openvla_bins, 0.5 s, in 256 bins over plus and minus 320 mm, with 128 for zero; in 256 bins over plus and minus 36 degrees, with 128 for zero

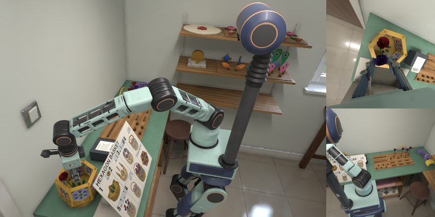R -373 280 906, -14 70 69, -42 -68 60, 39. Base. Camera 970, 6 -83 -55

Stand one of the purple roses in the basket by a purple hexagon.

127 132 131 128 128 128 60 128 128 128
